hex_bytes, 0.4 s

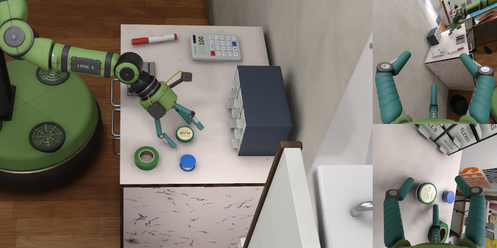R 111 1293 944, 69 64 -34, 57 -77 -29, 90. L -51 1037 1653, 39 18 -90, -92 4 -39, 102. Camera 1326, 7 80 60, 100 -8 0

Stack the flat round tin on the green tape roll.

7FF7F380A8008008007E5800800800800800800001
